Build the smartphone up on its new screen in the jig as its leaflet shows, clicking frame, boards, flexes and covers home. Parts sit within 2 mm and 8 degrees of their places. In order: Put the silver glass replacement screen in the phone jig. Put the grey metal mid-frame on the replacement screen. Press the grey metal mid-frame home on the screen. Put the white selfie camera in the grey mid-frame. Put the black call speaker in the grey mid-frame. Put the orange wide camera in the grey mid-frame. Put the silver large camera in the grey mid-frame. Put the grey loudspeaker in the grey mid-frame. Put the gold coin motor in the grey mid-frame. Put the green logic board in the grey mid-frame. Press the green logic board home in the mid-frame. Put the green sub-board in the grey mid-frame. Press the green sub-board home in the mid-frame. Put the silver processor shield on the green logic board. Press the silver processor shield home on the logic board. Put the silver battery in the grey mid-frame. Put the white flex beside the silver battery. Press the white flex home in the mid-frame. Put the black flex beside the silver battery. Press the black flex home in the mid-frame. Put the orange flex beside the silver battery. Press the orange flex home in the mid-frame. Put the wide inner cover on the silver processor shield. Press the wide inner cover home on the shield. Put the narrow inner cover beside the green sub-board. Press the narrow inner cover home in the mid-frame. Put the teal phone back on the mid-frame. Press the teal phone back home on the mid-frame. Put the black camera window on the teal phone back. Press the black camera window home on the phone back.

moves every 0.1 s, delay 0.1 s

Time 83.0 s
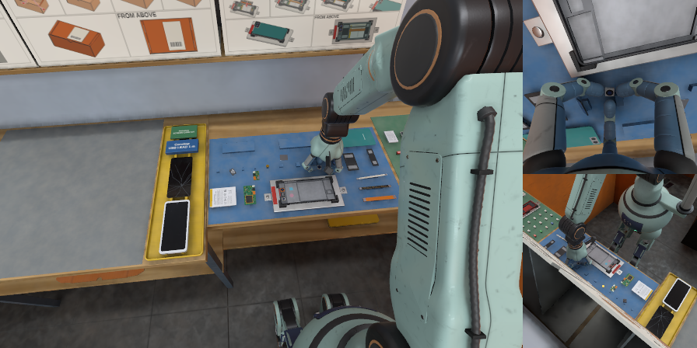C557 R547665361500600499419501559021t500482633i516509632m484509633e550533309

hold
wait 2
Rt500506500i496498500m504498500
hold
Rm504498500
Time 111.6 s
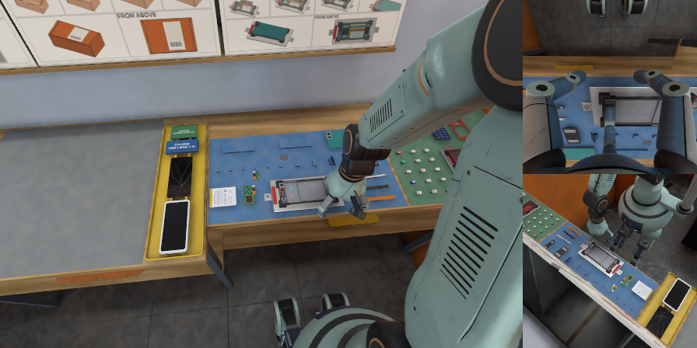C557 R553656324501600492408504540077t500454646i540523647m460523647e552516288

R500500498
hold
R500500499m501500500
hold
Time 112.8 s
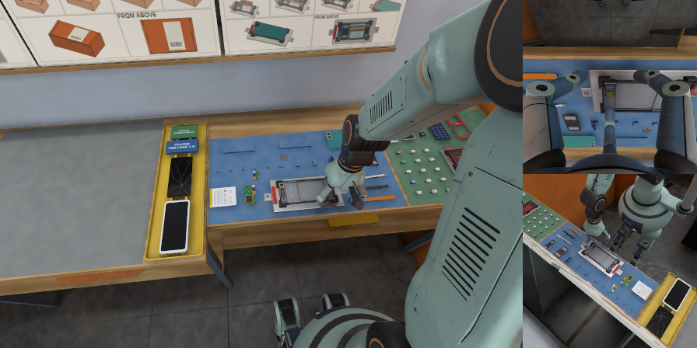C557 R552653331500600497408501540077t500454646i540523646m460523647e552516288

hold
hold
R494500500500496500500t500505497i495497496m505497496
R487500500500491500500t500510492i490494489m511494489
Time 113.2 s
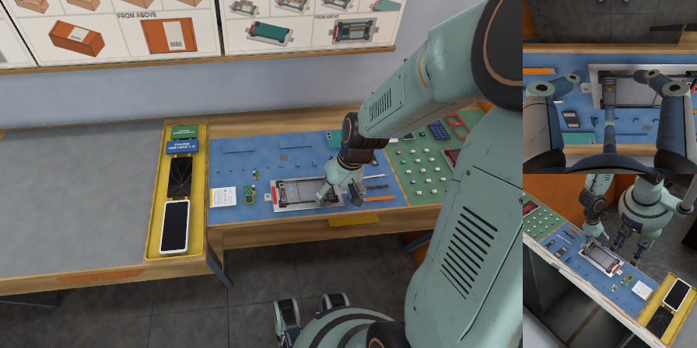C557 R552653333500600499408500540076t500454646i540523646m460523647e552516289

R478500500500486500500t500512489i488493487m512493487
R469500500500483500500t500512489i490495490m509495490
R464500500500483500500t500510496i494497500m506497500
R462500500500483500500t500497502i498499498m502499498
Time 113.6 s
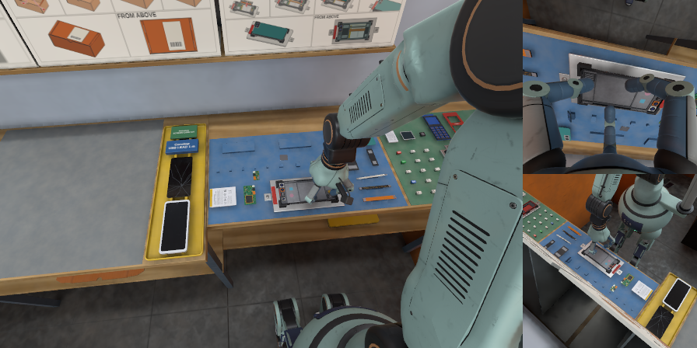C557 R541653333500600499402501519046t500469634i527516633m473515634e548516289

R461500500500482501500t500500499i499499499
R461500500500482501500t500505499i489493492m507496494
R462500500500483501500t500499498i500500499m500500499
R462500500500483501500t500501498i497498498m504498498
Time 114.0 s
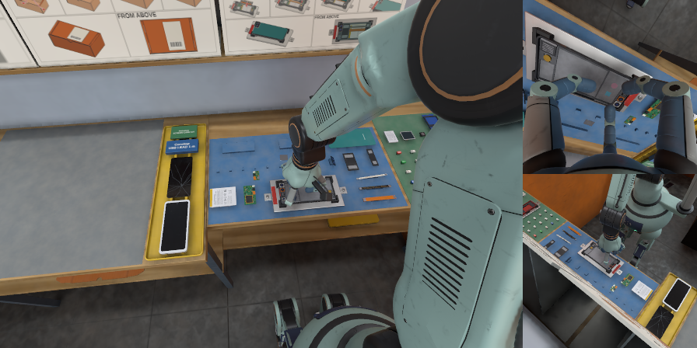C557 R524653333501600499400501493036t500472634i520512631m478513631e541517289

R461500499500482500500i506503502m497502501
R461500499500482500500i504502502
R461500500500482501500
R463501500500483501500m498501501
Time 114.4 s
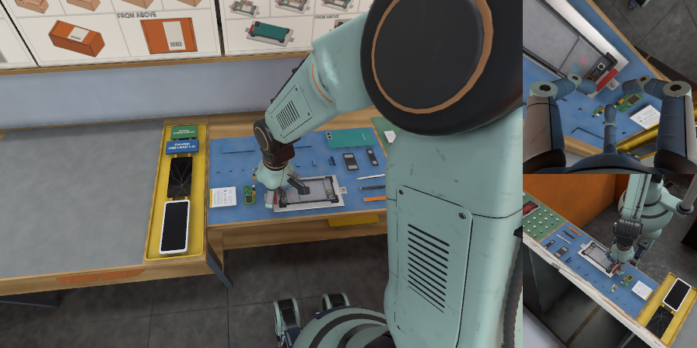C557 R507653333501600499406501466040t500471632i524514632m476514632e534519290

R466506500500483501500
R471511500500484501500
R481512500500488501500
R491511500500494500500
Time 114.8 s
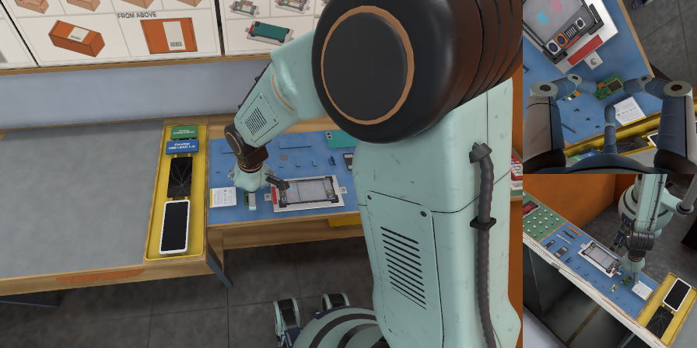C557 R494657333501600499417500445042t500471632i525514633m475515632e527523292

R498507500500497500500
hold
R500500500
hold
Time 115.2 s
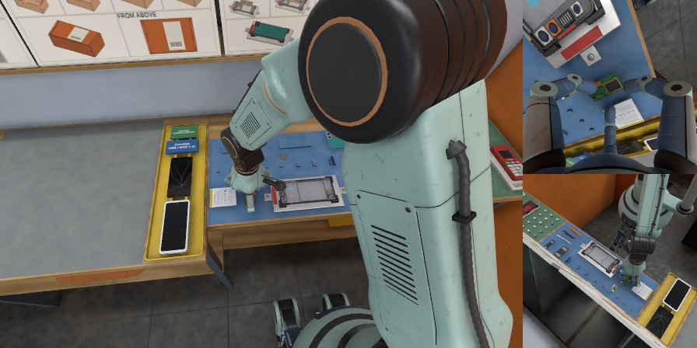C557 R492659333501600499419500441042t500471632i525514633m475515632e524525294

R500501500
R500504500
R500507500500501501500
R500509500
R500510500
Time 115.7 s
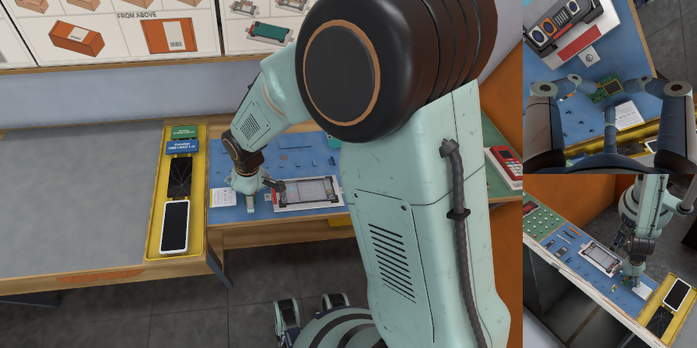C557 R492661333500600499419499442042t500471632i525514633m475515632e524526295

R500508500
R500506501
R500504501
R500503500
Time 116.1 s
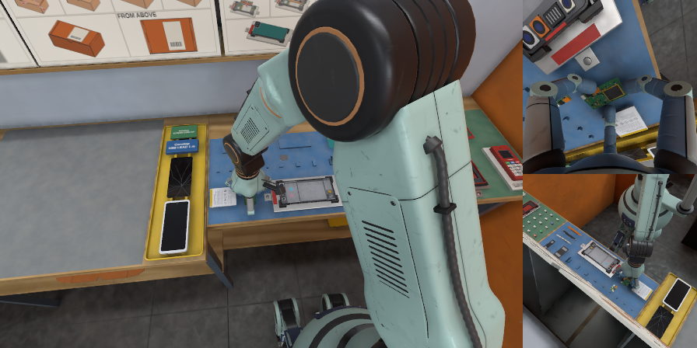C557 R492664333500600499419499442042t500471632i525514633m475515632e523528296

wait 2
R500500500
hold
Rt500506500i495498500m504497500
hold
Ri495498500m504497500
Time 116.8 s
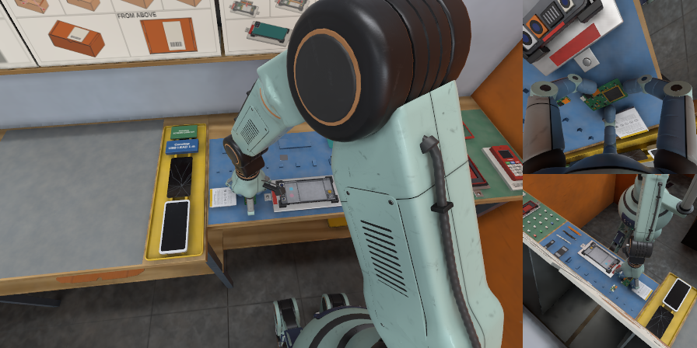C557 R492665333500600499419499442040t500472632i525514633m475514633e522529297

Rt500500499i498499498m502499498
Rt500502498i496497497m505497497
hold
Rt500504498
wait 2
R501496500t500503499m504497498
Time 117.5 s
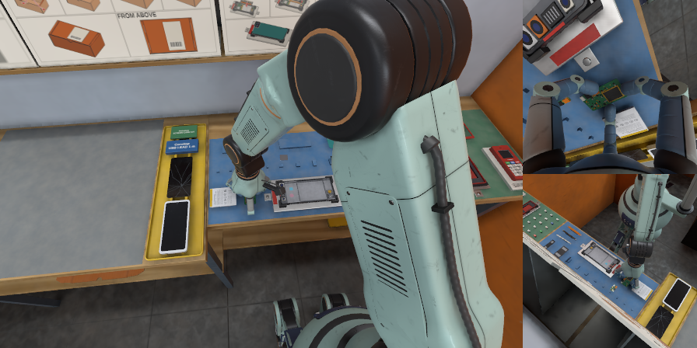C557 R492665333500600499419499442035t500474632i522513632m478514632e523529297

R504491500
R515486500
R527484500
R539488500
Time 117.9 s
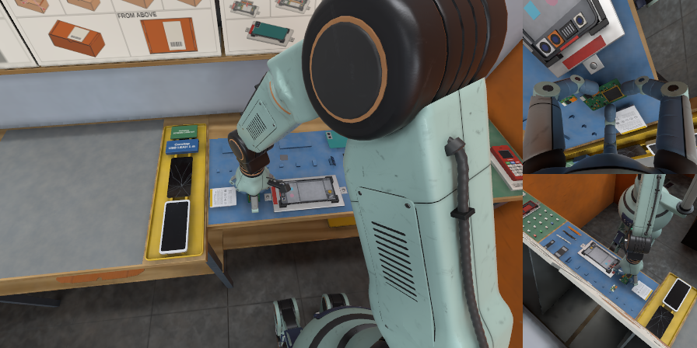C557 R497660333500600499419499442035t500474632i522513632m478514632e525526295

R546494500
R548498501
R545501500
R533503500m503496498
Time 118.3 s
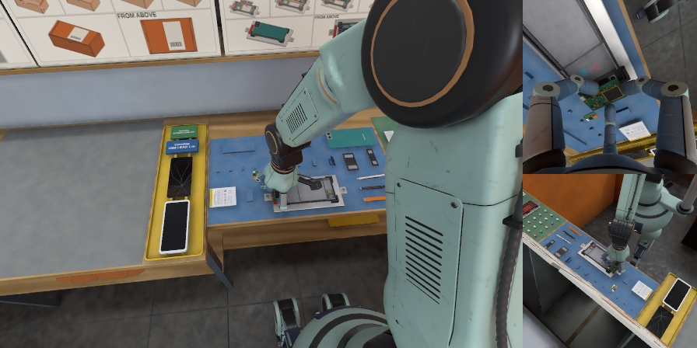C557 R516658333499600499419499442035t500474632i522513632m478514632e535521292

R521503500
R510502500
R503501500i498498500m503497499
Ri499499500m502497499
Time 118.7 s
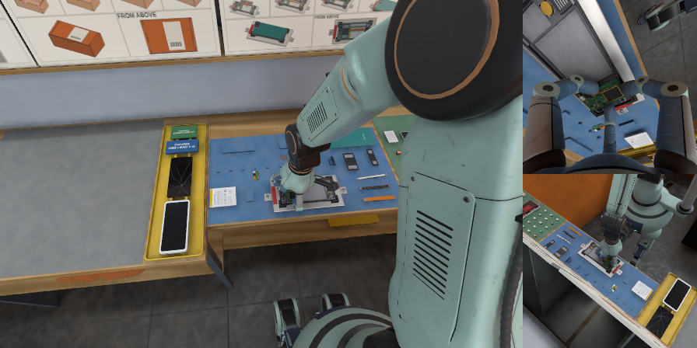C557 R524659333500600499419499442035t500474632i522513632m477513632e540520293

hold
hold
R500502501500499500500
R499503502500497500500
R499503501
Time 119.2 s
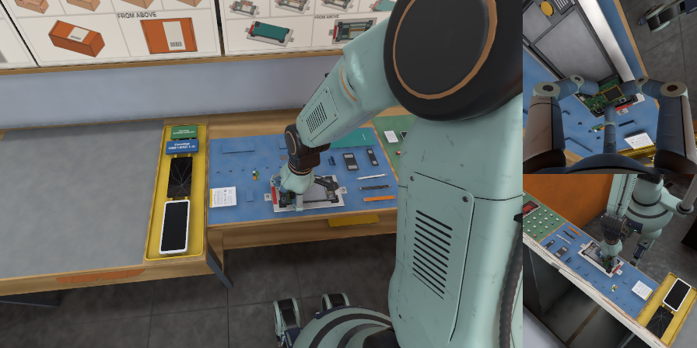C557 R524659333500600499419499441035t500474632i522513632m477513632e539521293

R500503500
hold
hold
hold
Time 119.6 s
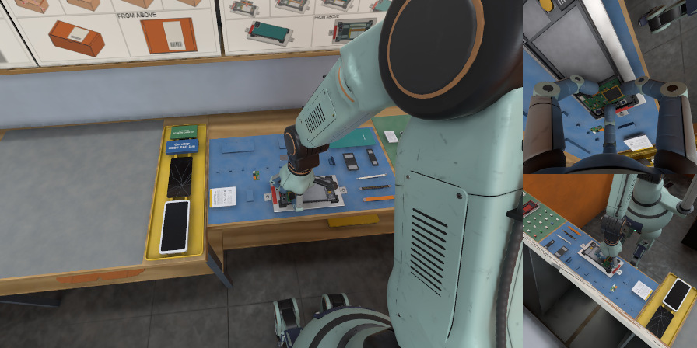C557 R524660334500600499420499440035t500474632i521513632m477513632e539521294

Rt500501499i500499500m501498499
Rt500499500i499500500m501500500
Rt500498500i502501500m498501500
Rt500496500i504502500m496502500
Rt500496500m496502500
hold
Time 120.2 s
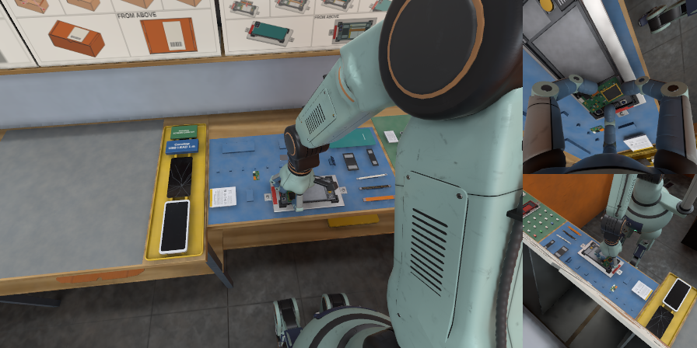C557 R524660334500600499420499440039t500472632i522513632m476514632e539521294

Ri503502500
hold
Ri502502501
Ri502501501
R500499500
R500498500
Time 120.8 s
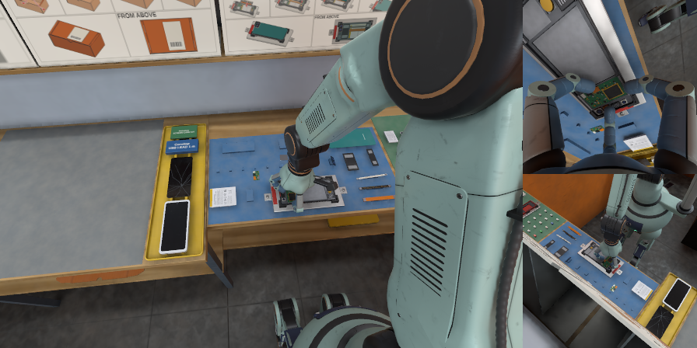C557 R524660334500600499420499440045t500469632i526515632m473515632e539521294

R500497500
R500496500
R507496500
R520498499
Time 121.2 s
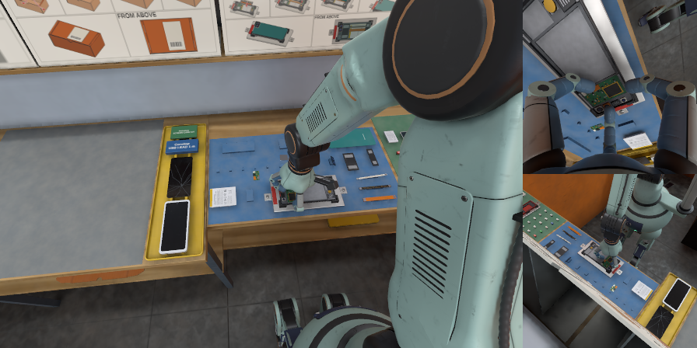C557 R524659334500600499420499440046t500469632i527516632m473515632e539521293

R522499499
R512500499
hold
R500500500
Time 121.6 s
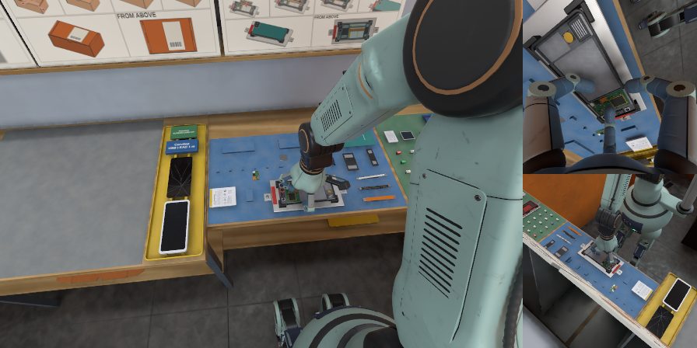C557 R531659333500600499420499440046t500469632i527516633m473515632e542520293

hold
R500502500
R499505500
R499507500
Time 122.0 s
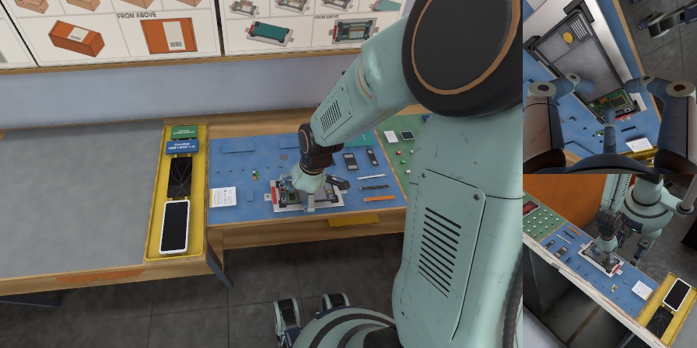C557 R531659333500600499420499440046t500469632i527516633m473515632e542520293

R499507500
R500507500
R500509499
R501511499m499501502
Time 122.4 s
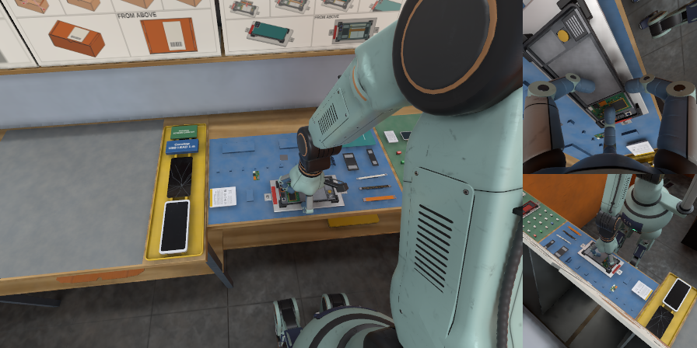C557 R530661333500600499420499440046t500469632i527516633m474515631e542521295

R501512499i499499500
R501512499t500503500i495497498m503498502
Rt500505500i491494495m507495500
R501506498t500506500i490494495m508494500
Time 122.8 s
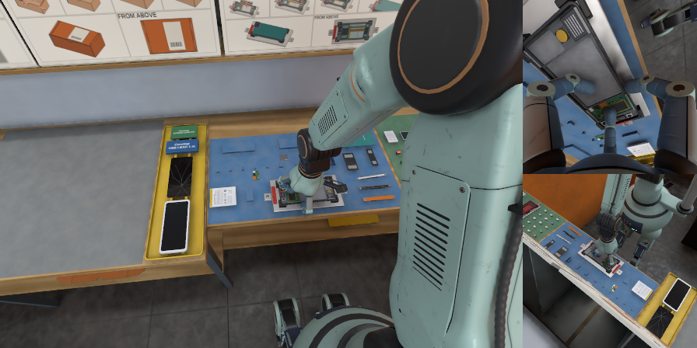C557 R530662334499600500420500440045t500470630i527515632m474516628e542522296

R501498498498500499500
R500491499t500502501i493496498m503498502
R500486501t500500501i496498499m500500503
R500489502t500494502i506503502m492505504
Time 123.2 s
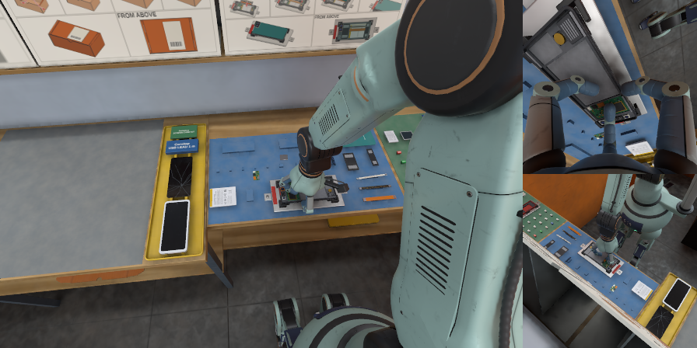C557 R531660333500600499420500440032t500475630i521512630m481511629e542521294

R500495501t500494502i508504503
Ri508504502m494504502
Ri503502501
Ri499500500
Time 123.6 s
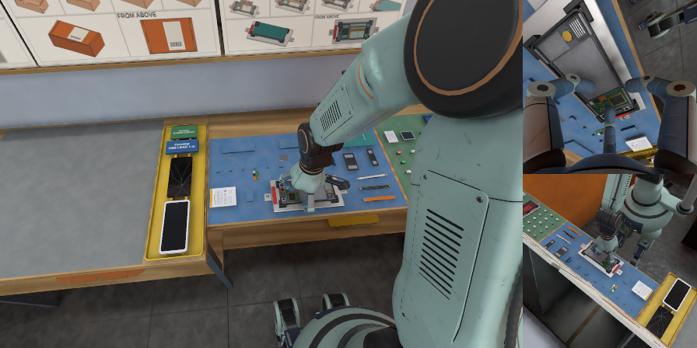C557 R531658333500600499420499440045t500469632i528516633m474515632e542519292

hold
R497500502500502500500t500504500i495497500m504498500
R492500505500505500500
R484500510500509500500i495497500m504498500
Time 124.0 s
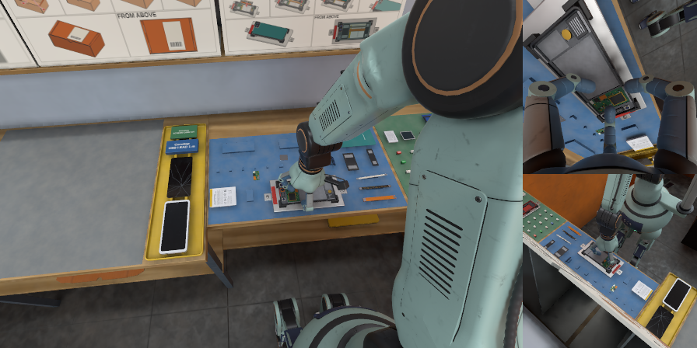C557 R530658333500600499419499441045t500469632i526515633m474515632e542519292

R474500516500513500500t500503499i497498498m502499499
R465500520500515500500t500508496i490494494m509495495
R462500522500515500500t500502499i496498498m503498498
R461500523500515500500t500506498i491495496m509495496
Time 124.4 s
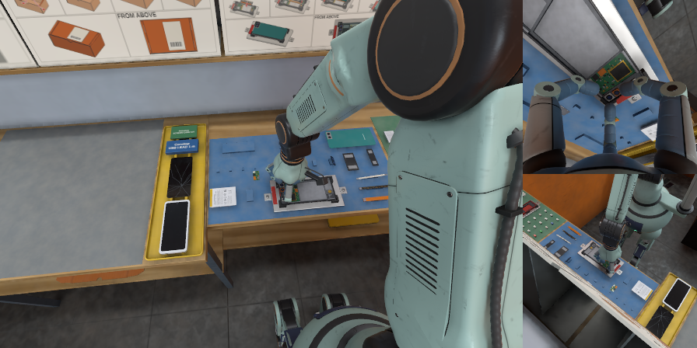C557 R517658341501600499409500458028t500477630i518510630m481511630e537522295

R461500523500514501500t500497502i505503503m496502503
R463500522500514501500t500498502
R467501520500515501500
R475504515501513500500
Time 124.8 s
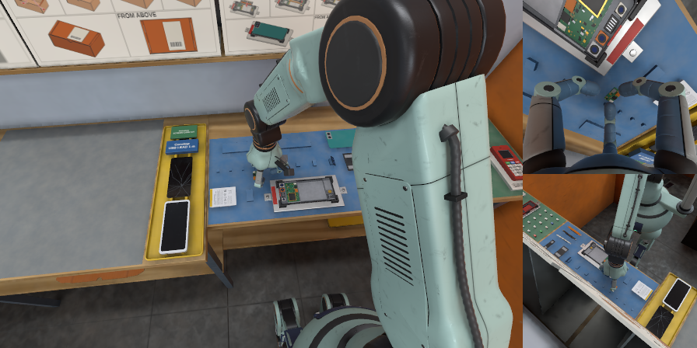C557 R501658350500600498402500479031t500476632i520512631m480512632e530529300

R485506509501508500500
R494506503
R499503501500501501500
hold
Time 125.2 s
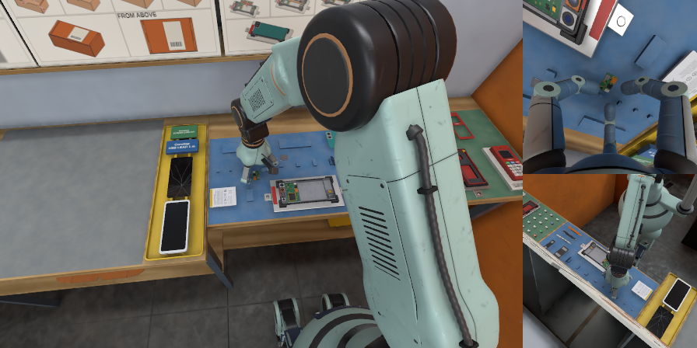C557 R496660354501600499401500489034t500475632i522513632m478513632e526533303

R500500500
hold
R500502500
R500506500
R500509500
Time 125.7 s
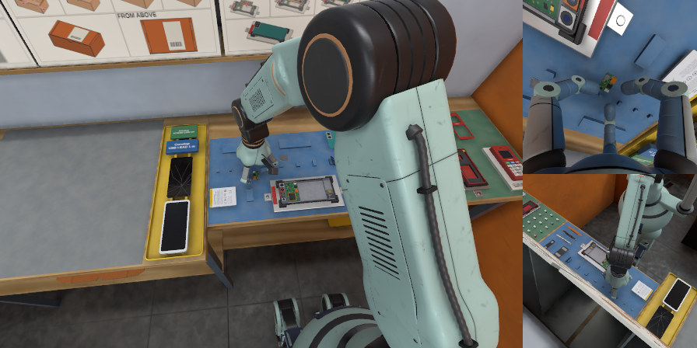C557 R495661354500600499401500490034t500475632i522513632m478513632e525534303

R500511500
R500510500
R500507500
R500505501
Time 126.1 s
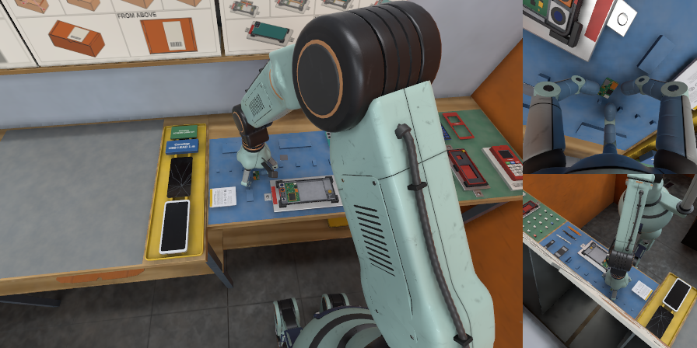C557 R495665354500600499401500490034t500475632i522513632m478513632e525536305

R500504500
R500503500
hold
hold
Rt500506501i496498501m504498501
